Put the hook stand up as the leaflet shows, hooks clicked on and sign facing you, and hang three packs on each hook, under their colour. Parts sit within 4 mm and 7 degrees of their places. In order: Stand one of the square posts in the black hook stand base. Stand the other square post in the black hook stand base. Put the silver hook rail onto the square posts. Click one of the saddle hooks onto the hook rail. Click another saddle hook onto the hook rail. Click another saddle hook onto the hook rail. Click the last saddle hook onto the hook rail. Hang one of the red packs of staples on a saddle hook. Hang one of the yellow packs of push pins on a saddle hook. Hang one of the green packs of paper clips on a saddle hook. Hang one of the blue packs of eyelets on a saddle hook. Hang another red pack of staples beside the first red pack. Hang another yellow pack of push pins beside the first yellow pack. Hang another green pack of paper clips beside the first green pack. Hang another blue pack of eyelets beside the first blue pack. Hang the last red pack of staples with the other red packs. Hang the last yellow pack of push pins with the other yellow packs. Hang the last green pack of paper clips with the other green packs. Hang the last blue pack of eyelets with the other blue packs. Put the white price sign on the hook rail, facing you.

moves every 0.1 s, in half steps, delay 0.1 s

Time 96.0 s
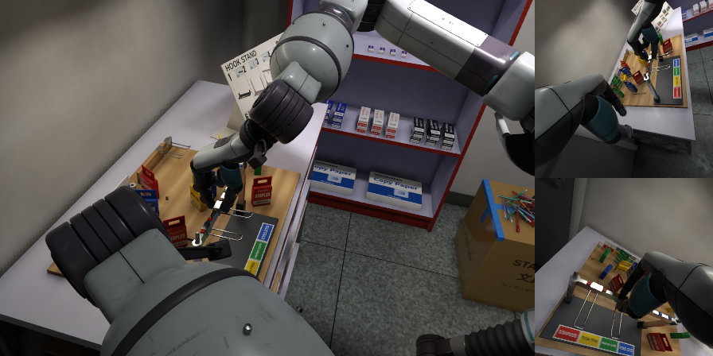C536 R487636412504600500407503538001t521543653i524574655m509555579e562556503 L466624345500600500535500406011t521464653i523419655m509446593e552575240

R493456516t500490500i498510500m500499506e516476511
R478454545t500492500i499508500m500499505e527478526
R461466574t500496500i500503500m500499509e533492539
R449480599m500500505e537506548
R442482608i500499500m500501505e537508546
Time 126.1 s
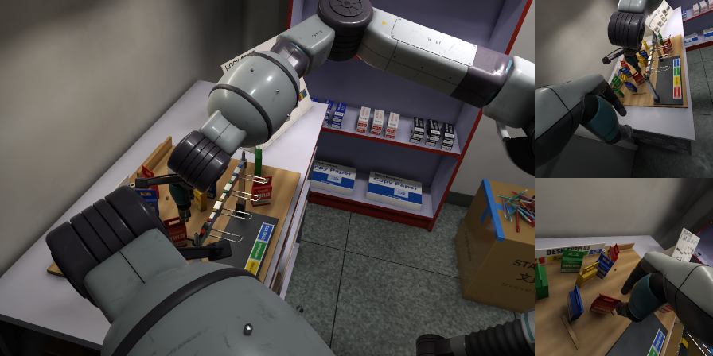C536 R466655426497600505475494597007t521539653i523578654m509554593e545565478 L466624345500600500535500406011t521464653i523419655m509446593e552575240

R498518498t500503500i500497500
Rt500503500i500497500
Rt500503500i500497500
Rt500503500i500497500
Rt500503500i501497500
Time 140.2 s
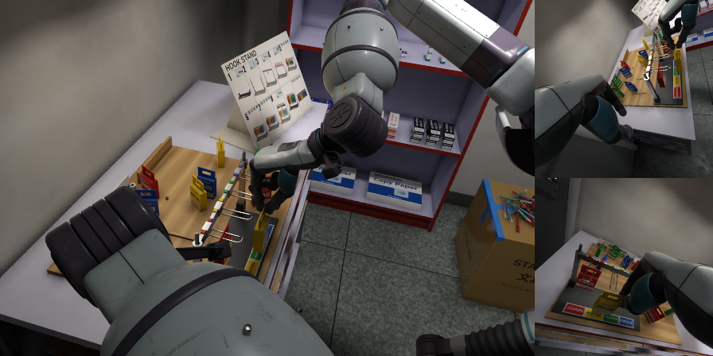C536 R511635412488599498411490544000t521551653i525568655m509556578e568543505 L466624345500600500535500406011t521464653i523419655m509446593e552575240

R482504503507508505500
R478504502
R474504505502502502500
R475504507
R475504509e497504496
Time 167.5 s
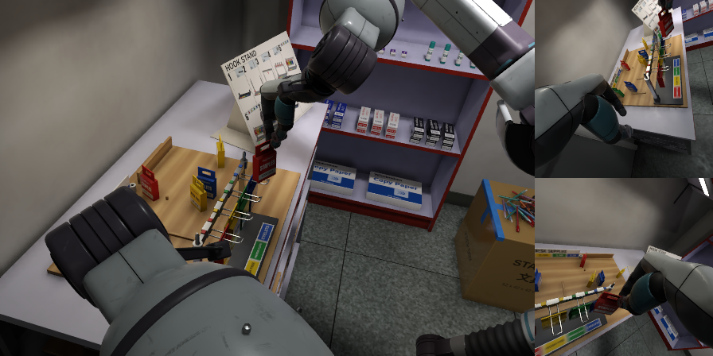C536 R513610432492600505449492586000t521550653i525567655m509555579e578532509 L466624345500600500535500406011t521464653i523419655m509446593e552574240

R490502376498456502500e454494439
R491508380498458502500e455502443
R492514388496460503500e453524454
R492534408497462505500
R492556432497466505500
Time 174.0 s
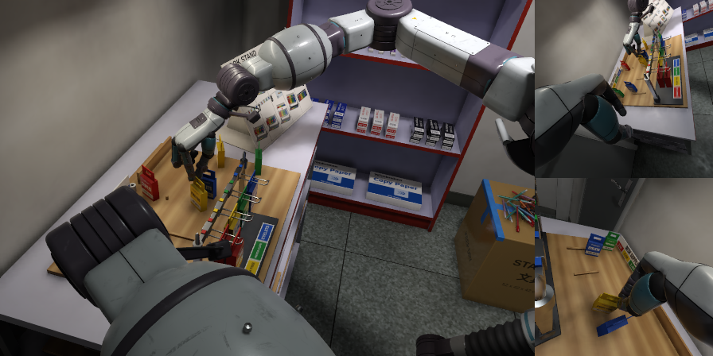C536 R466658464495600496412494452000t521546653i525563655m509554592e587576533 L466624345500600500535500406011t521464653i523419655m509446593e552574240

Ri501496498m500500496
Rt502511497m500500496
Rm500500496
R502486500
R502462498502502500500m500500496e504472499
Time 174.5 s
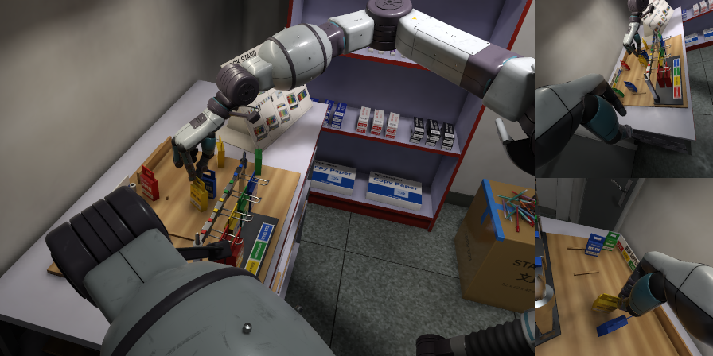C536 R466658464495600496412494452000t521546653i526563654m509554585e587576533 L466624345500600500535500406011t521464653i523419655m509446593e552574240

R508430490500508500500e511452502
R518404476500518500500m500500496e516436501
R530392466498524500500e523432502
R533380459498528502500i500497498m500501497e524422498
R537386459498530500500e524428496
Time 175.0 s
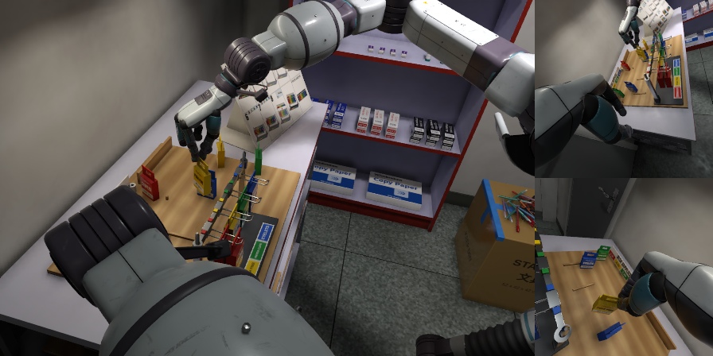C536 R471638460494600496407493464000t521546653i526563654m509554581e591565534 L466624345500600500535500406011t521464653i523419655m509446593e552574240

R537384459498530500500e519432491
R539388454498530500500e516432487
R544400449500530500500e511436484
R552422438500530500500e502442477
R562444428500530500500e497442472
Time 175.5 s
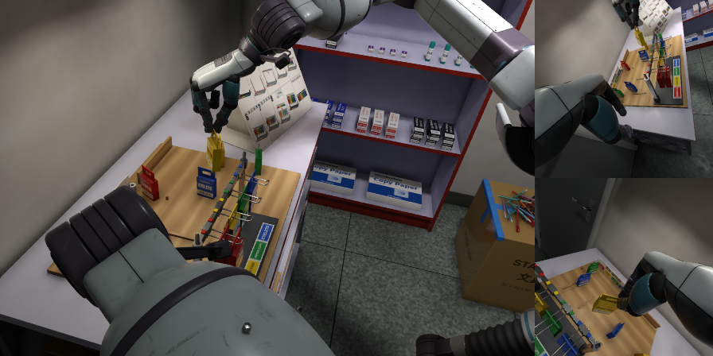C536 R481611449491600496401491490000t521546653i525563654m509555579e596548532 L466624345500600500535500406011t521464653i523419655m509446593e552574240

R572468416498530500500e488446466
R581486408498530500500e478450459
R584498404500530498500e463462454
R586502403500530498500e446484451
R579512409500530498500
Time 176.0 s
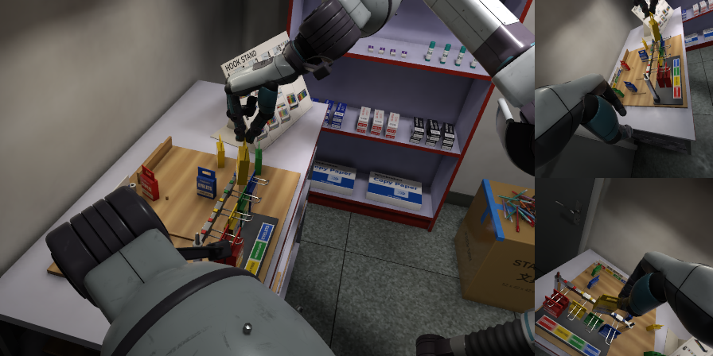C536 R500605427489599497402490517000t521546653i525563654m509555579e593535524 L466624345500600500535500406011t521464653i523419655m509446593e552574240

R571528418500528500500
R553552436500524498500
R537578457500522498500e437508444
R518598476500518498500t503512496i501497498m500501500e439526454
R506610491500514500500e443542466
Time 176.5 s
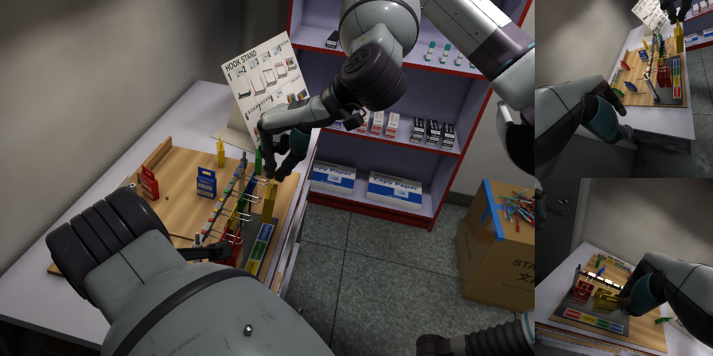C536 R514616411488599498408489538000t521546653i525563654m509555579e578534510 L466624345500600500535500406011t521464653i523419655m509446593e552574240

R492602501500510498500e453550478
R483582505
R481548506500502500500
R491522504
R498504500
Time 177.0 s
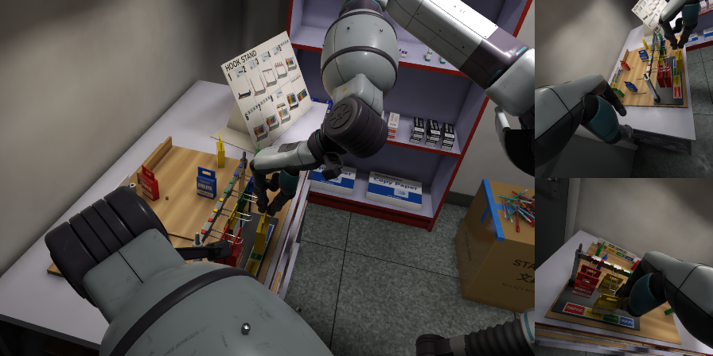C536 R511636411489599499411490544000t522546653i526563655m509556579e568544505 L466624345500600500535500406011t521464653i523419655m509446593e552574240

hold
hold
R489502504501506496500
R479502506501510492500
R473502507501510494500
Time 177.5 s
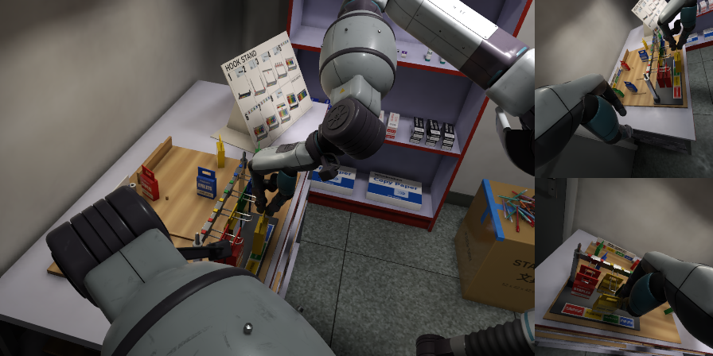C536 R511636412489599499411490545000t522546653i526563655m509556579e567545505 L466624345500600500535500406011t521464653i523419655m509446593e552574240

R475502507e497494492
R475504507502502498500e497496496
R474504505i500498499
R480506504500500500500
R488506502
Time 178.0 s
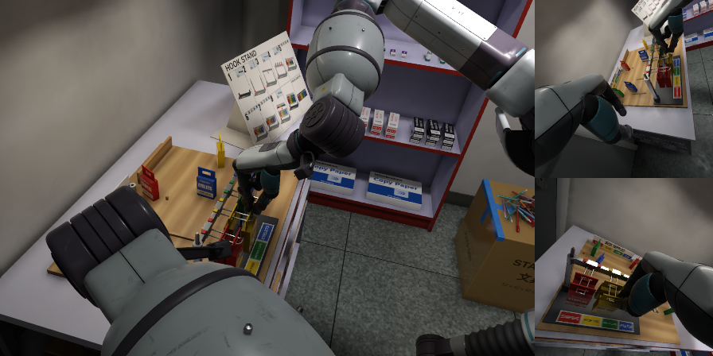C536 R504637413493600500413494549000t522547653i526563655m509556579e565545503 L466624345500600500535500406011t521464653i523419655m509446593e552574240

hold
R498500500
hold
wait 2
R500502500t502506499i500499500
Rt499500500i500501500
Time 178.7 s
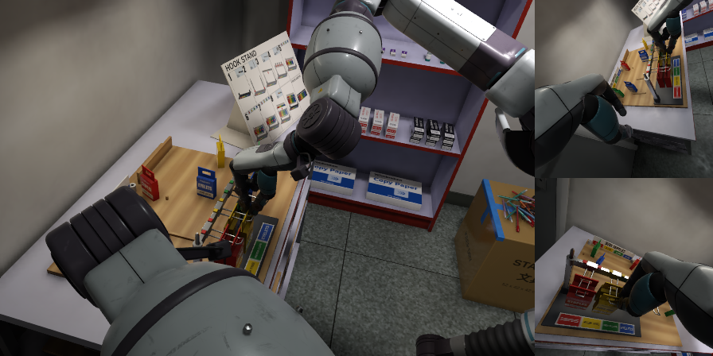C536 R503638414492600500413493549000t522547653i525563655m509556579e565546503 L466624345500600500535500406011t521464653i523419655m509446593e552575240

Rt500499500
hold
Rt501500500i500502501
R500494500t500500499i499504501
R500474502t501497499i499509502m500500501
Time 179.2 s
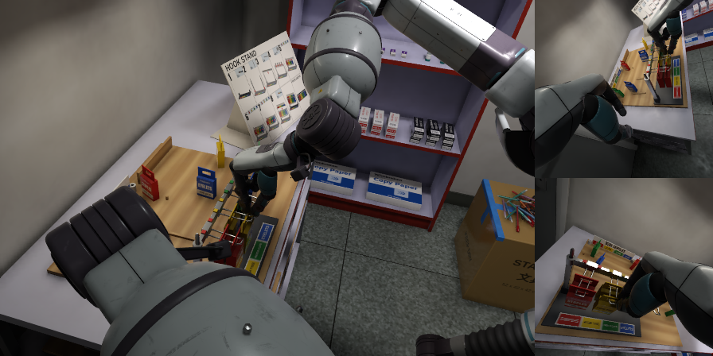C536 R503638414492600500413493549000t521543654i526562654m509556579e565546503 L466624345500600500535500406011t521464653i523419655m509446593e552575240

R500450510t501492499i498515500m500499506e523470512
R500442536500496500500t500491499i497521501m500498509e543472537
R504448566500492500500t500495500i498512500m500498509e564482564
R507458596500490500500t500500501i500501499m500500507e584492582
R507462608500490500500t500503501m500500503e596498590
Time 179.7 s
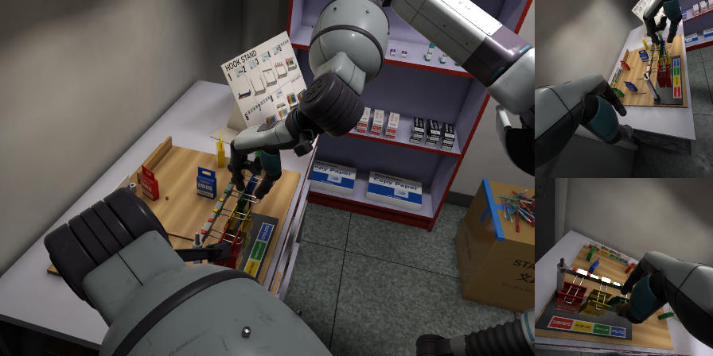C536 R503628420492600500412493547012t522535653i523581656m509554588e573542510 L466624345500600500535500406011t521464653i523419655m509446593e552574240

R506468615500490498500t500504500m500500503e602508591
R507472617500488498500m500500502e605520587
R507480619500488500500t500502500e608526582
R508490621500488500500e607532574
R508496621500488500500e605536566
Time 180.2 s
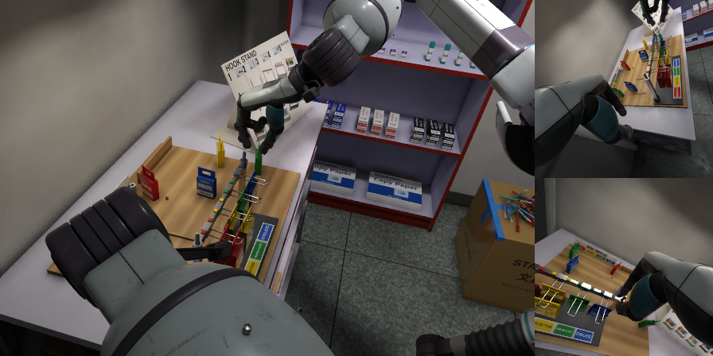C536 R505620448493600500408494538006t522539653i524576655m509554592e598544532 L466624345500600500535500406011t521464653i523419655m509446593e552574240

R507502621502488500500e600542559
R507512617502490500500e592546550
R506522613500490500500e585548542
R507542604500490500500e575550535
R506556601500488500500e568552530
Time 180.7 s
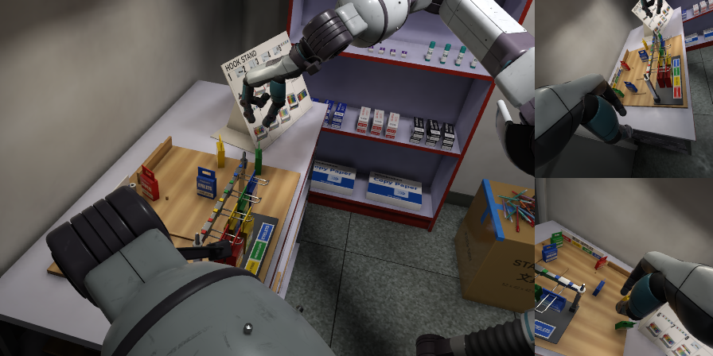C536 R507622478493600500404494528005t522540653i524576655m509554592e623555546 L466624345500600500535500406011t521464653i523419655m509446593e552575240

R505572595502488500500e557550524
R504580591500488500500
R505584584500490502500
R506582580500490502500
R505578560500492502500e524532508
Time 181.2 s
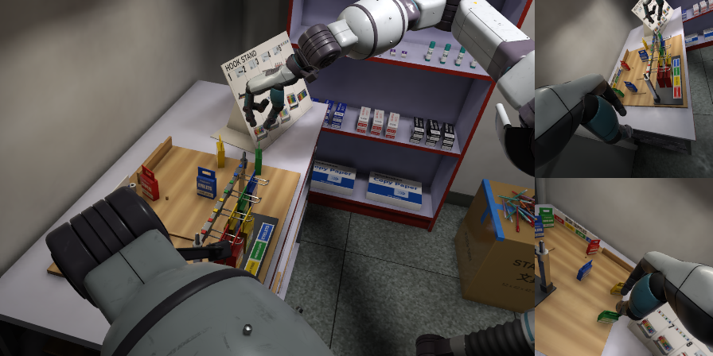C536 R508639501494600499402494518005t522540653i524576655m509554592e637568552 L466624345500600500535500406011t521464653i523419655m509446593e552575240

R503568538e509528504
R501544516502498500500e503522504
Re498512500
hold
hold
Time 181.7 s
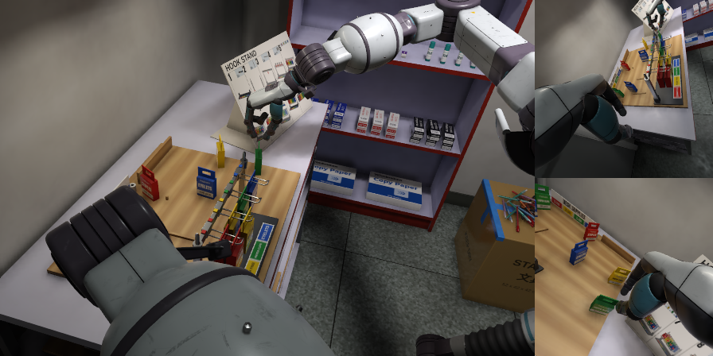C536 R508653510494600500401494514005t522540653i524576655m509554592e640574553 L466624345500600500535500406011t521464653i523419655m509446593e552574240

hold
hold
R500514500t500502500
R500524498500502500500t499505500i500496500
R500530498500504500500
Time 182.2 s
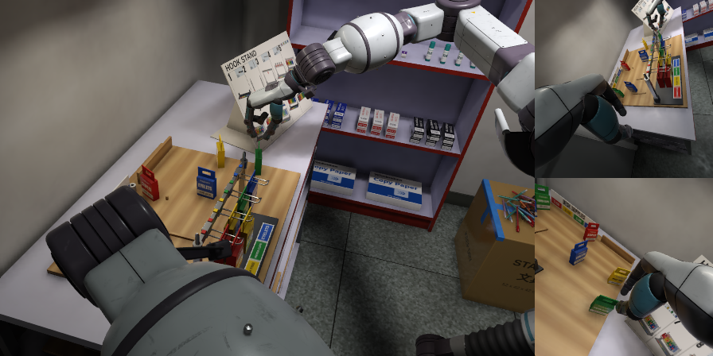C536 R508653510494600500401494514005t522540653i524576655m509554592e640574553 L466624345500600500535500406011t521464653i523419655m509446593e552575240

R499526496t500505500i500496500
R500518498t500505500i500496500
Rt500505500i500496500
Rt500505500i501496500
Rt500504500i501495500
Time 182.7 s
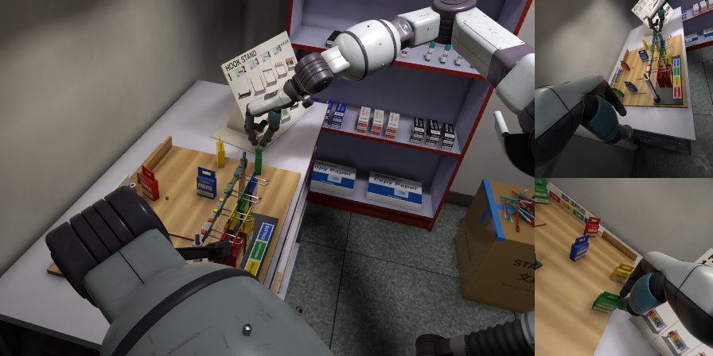C536 R508659510494600500401494516000t521547653i524571655m509554592e638576553 L466624345500600500535500406011t521464653i523419655m509446593e552575240

Rt500501499i500497500
Rt500504498i500497498
Rt501508497i501494497m500500497
Rt501510497i501492497m500499496
hold
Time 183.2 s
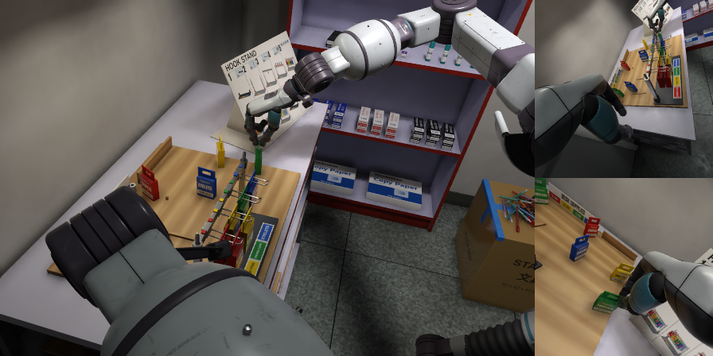C536 R508659510494600500401494516000t521550653i525568655m509554592e638576553 L466624345500600500535500406011t521464653i523419655m509446593e552575240

R502486498m500500496
R501460496m500500496
R501430482498504500500m500500496e504476497
R503410461498506500500m500500496e499466496
R504396442498508500500e493464495
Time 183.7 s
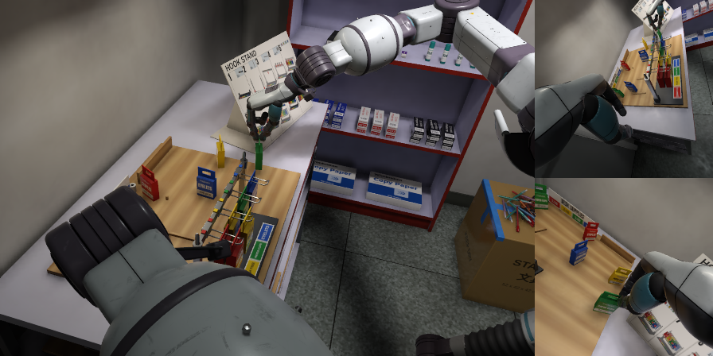C536 R508652509494600500402494517000t521551653i525568655m509553585e640574553 L466624345500600500535500406011t521464653i523419655m509446593e552575240

R506392434500508500500m500500496e489462494
R506392432500508500500e482456491
R508392432500508500500e477450488
R509400425498510500500m500502498e469452485
R509414417498510500500e460454483
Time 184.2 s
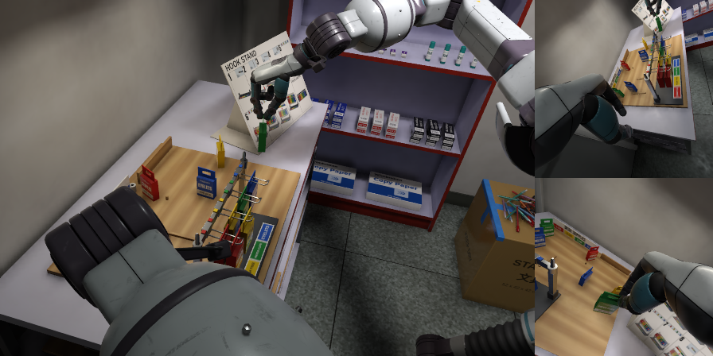C536 R510625493492600499403492524000t521551653i525568655m509553580e637564551 L466624345500600500535500406011t521464653i523419655m509446593e552574240

R509436403498508500500e446468481
R511460390500508500500e431474478
R513482380500510500500e415466467
R514492374500510500500e407454458
R515498369498508500500e403450448
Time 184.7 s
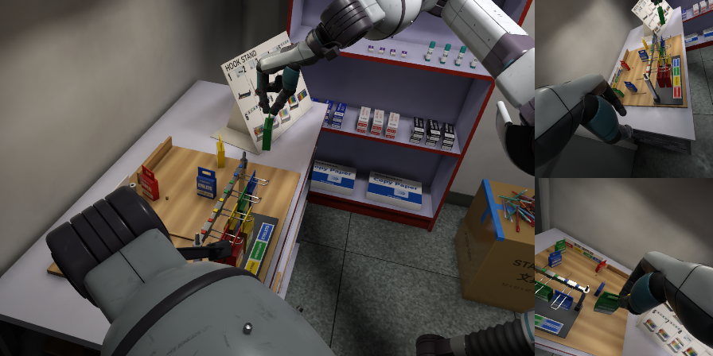C536 R513611468491600499406491532000t521551653i525568655m509555579e622555546 L466624345500600500535500406011t521464653i523419655m509446593e552574240

R515500369498508502500e397450437
R514504374498508502500e396452429
R513510380498508500500e397460425
R512530398500508500500e402480430
R510552423500506500500e416498440
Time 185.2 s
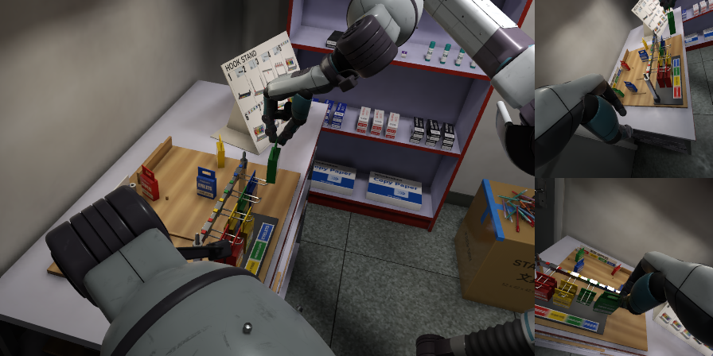C536 R517612437489599498409490539000t521551653i525568655m509555579e597543530 L466624345500600500535500406011t521464653i523419655m509446593e552574240

R506576452498506500500e433518457
R500594478e446542473
R491596496500502500500e457552485
R481578506500502500500e470544493
R481550506e484530499
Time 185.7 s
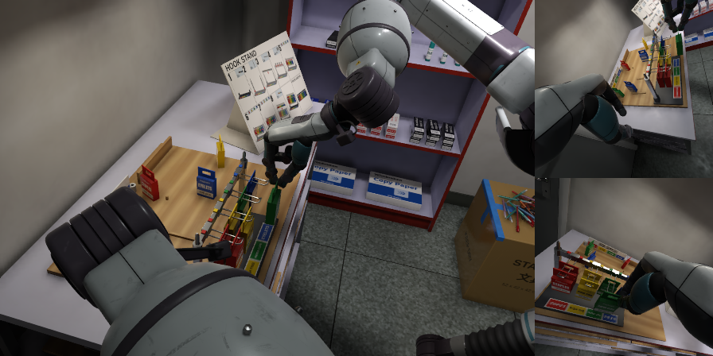C536 R517630425489599499410490543000t521551653i525568655m509555579e580549520 L466624345500600500535500406011t521464653i523419655m509446593e552574240

R491522504e494516499
Re500504502
R500498500
hold
hold
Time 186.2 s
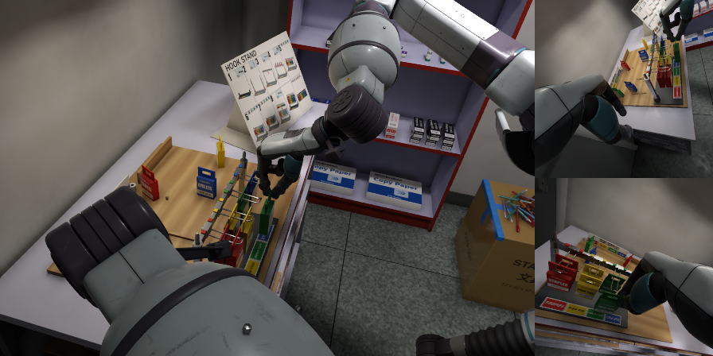C536 R515637426489599499411490544000t521551653i525568655m509555579e578552520 L466624345500600500535500406011t521464653i523419655m509446593e552574240

R492502503498502500500
R485502507496504501500
R479502510t502508498
R479500508496502501500
R479502506498500500500
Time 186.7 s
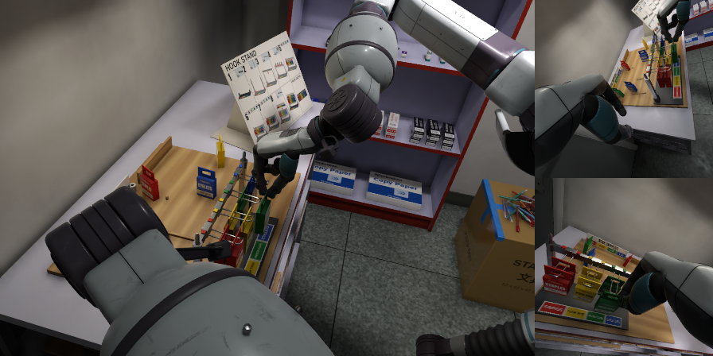C536 R512637427488599497412491546000t521551653i525568655m509555579e578554521 L466624345500600500535500406011t521464653i523419655m509446593e552574240

R478506504
R482508503e495500495
R490506502
R496502501
hold
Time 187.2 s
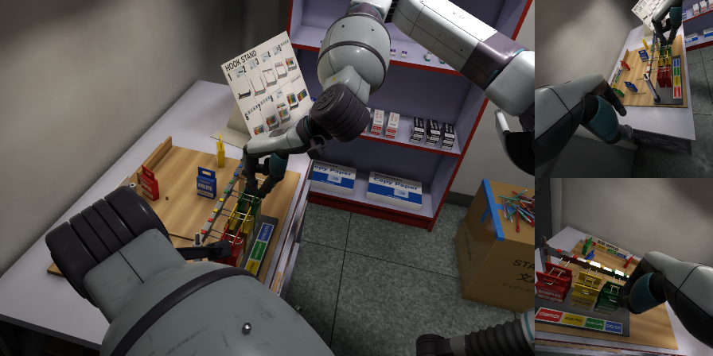C536 R508638428488599497412491546000t521551653i525568655m509555579e578554521 L466624345500600500535500406011t521464653i523419655m509446593e552574240

hold
hold
Rt501504499i501496499
R500502500t501500500i500499500
Rt500499500i500501500
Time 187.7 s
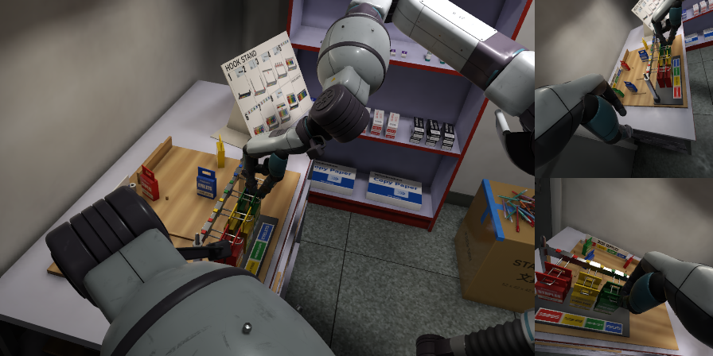C536 R507638428488599496412491546000t521551653i525568655m509555579e578555521 L466624345500600500535500406011t521464653i523419655m509446593e552574240

hold
Rt500499500i500501500
R500494500t500499500i500501500
R498472502500498500500t500495500i499505500m500500501
R493450507500494500500t500492500i499507500m500500502
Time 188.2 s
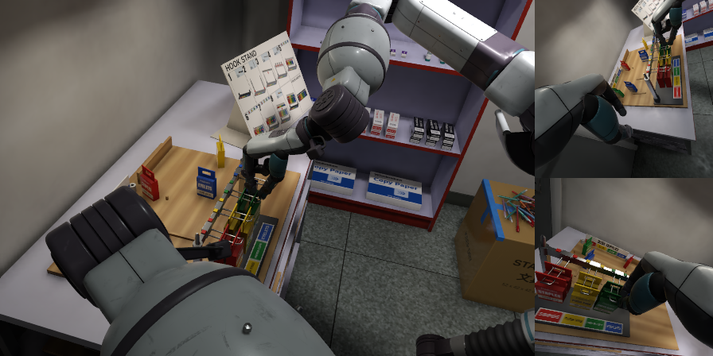C536 R507638428488599496412491546000t521548654i524570655m509555579e578555521 L466624345500600500535500406011t521464653i523419655m509446593e552574240

R475444531500476500500m500499509e553480535
R455454555502458500500i500502500m500499506e575494556
R437468578502444500500m500497506e590510569
R432478585502436500500m500498505e582524562
R432486585502436502500e569512546
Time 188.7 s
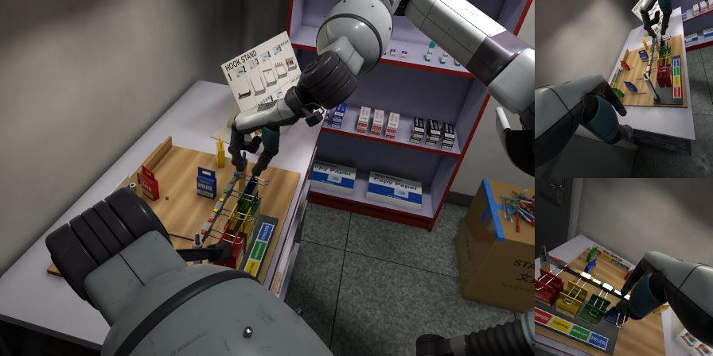C536 R500628437490599496403491522004t521541653i524576655m509554586e591552530 L466624345500600500535500406011t521464653i523419655m509446593e552575240

R437494578500440502500e550508532
R441500569500446502500m500501502e530514521
R449510564500450502500e515526516
R452520559500452502500m500501502e502532510
R455530555500454502500m500501501e489552508
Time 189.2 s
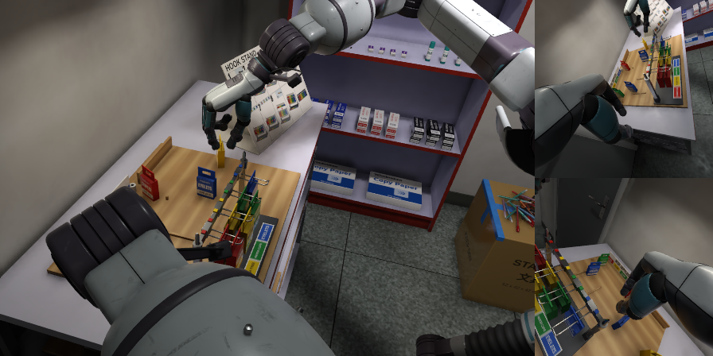C536 R486626453493600495403492476003t521541654i524576655m509553591e601556537 L466624345500600500535500406011t521464653i523419655m509446593e552574240

R456540551500454502500e481572507
R460552548502452500500
R462560548502448500500
R461570546502446500500
R465576541502450502500e451578478
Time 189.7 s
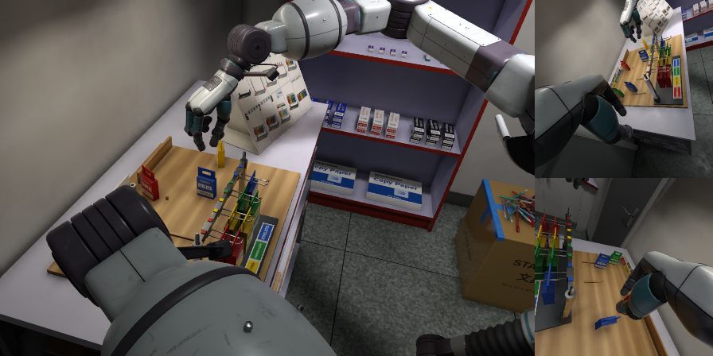C536 R475636468496600494424493435004t521541654i524576655m509554592e596572538 L466624345500600500535500406011t521464653i523419655m509446593e552574240

R473578529502462502500e457560477
R483566519502474502500e472542483
R494536509e482522489
hold
hold
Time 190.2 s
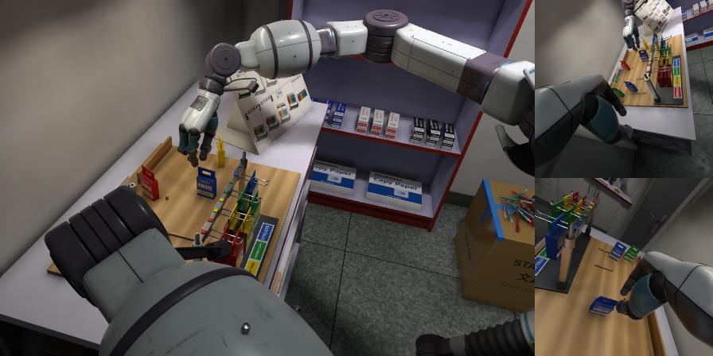C536 R469653475497600494447493416004t521541654i524576655m509554592e587586534 L466624345500600500535500406011t521464653i523419655m509446593e552574240

hold
R500512498502500500500t500502500i500499500
R500524498502498500500t500505500i500495500
R499530496t500506500
R500526498500498500500t500506500i501494500
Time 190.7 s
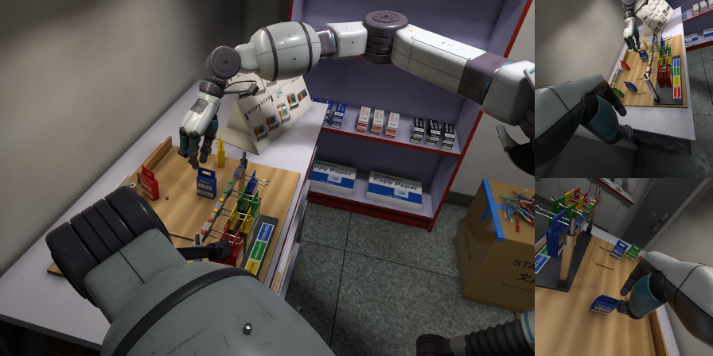C536 R469655474497600495447494415001t521542654i524574655m509554592e587587533 L466624345500600500535500406011t521464653i523419655m509446593e552574240

R500516498t500505500i501494500
Rt500505500i501494500
R500500500t500503499i500497499
Rt501506497i501494497m500500498
Rt501509496i502491496m500499496
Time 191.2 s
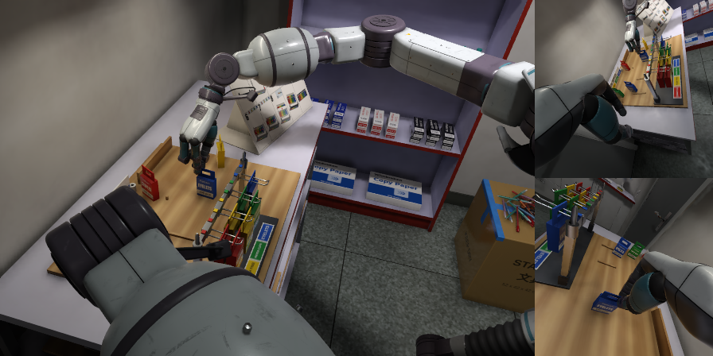C536 R469658474497600495448494415000t521549654i525568656m509554592e586589533 L466624345500600500535500406011t521464653i523419655m509446593e552574240

Rt501512496i501494497
Ri500496498m500500496
Rt501511497i500497498m500500496
Rt502511497i501497498m500500496
R500486500i501496498m500500496
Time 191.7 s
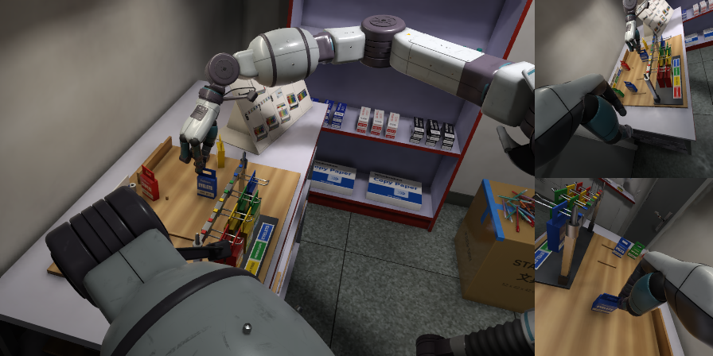C536 R469658474497600495448494415000t521547653i525564655m509553587e586589533 L466624345500600500535500406011t521464653i523419655m509446593e552574240

R502460498500504500500
R509428492500514500500m500500496e519454513
R522402486500526500500e536428522
R533386480498538500500e552414527
R537378477498544500500i500497498m500501498e558412526
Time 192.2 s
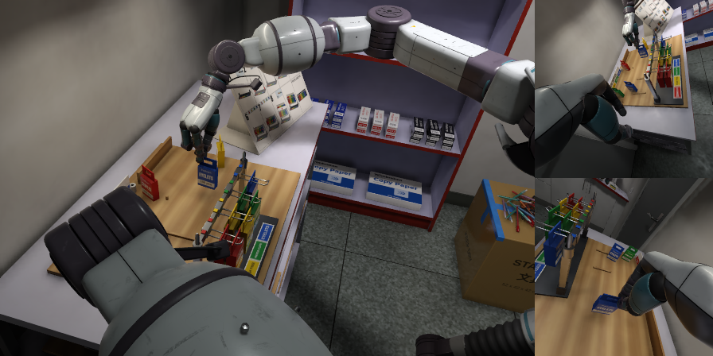C536 R471647473497600495440494420000t521547654i526563655m509553581e590581535 L466624345500600500535500406011t521464653i523419655m509446593e552574240

R538378477496546501500e558412520
R538376475496548501500e553408511
R542384474498548500500i500497498m500502499e552414507
R545388469498548500500e547416500
R558408463498548500500
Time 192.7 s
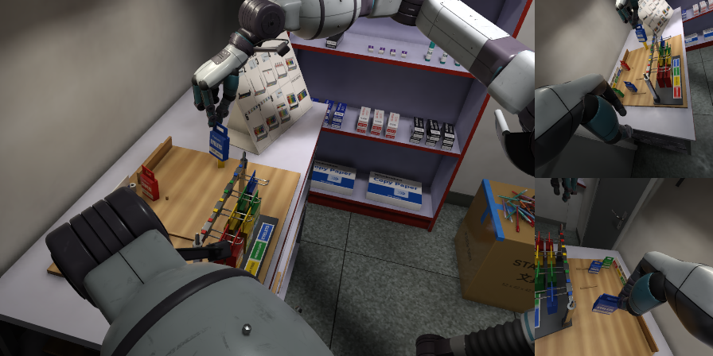C536 R480616467494600495414492450000t521547654i525564655m509555579e604559540 L466624345500600500535500406011t521464653i523419655m509446593e552575240

R573434454498548500500
R587458444498548500500e533472504
R598480436498548498500e521486504
R604496433498548498500e502502502
R604504433498548498500e488492492
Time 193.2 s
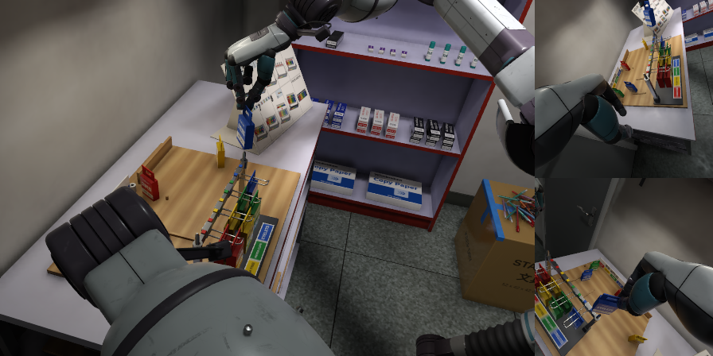C536 R499601455490599496401490490000t521547654i525564655m509556578e614547540 L466624345500600500535500406011t521464653i523419655m509446593e552574240

R595520438500546498500e475484484
R578540449500542498500t503512496i501497498e463476474
R554570464500536498500e450490472
R531596478500530498500e440508474
R515616491499526496500e435528477
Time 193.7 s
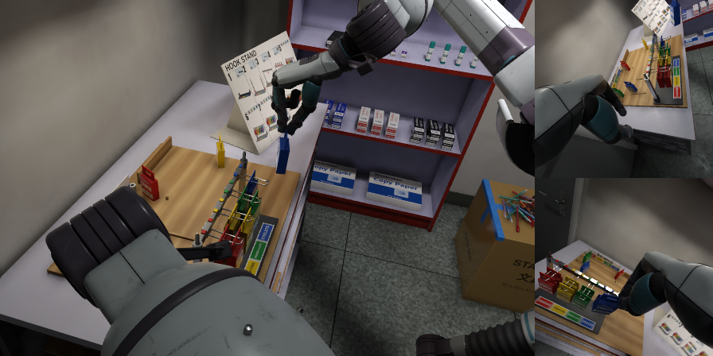C536 R521608441487599497405489528000t521547653i525564655m509556578e608544537 L466624345500600500535500406011t521464653i523419655m509446593e552574240

R502620498500522498500e433544478
R492606501502516500500e442544484
R483582505502510500500e457540489
R481550506e477524496
hold
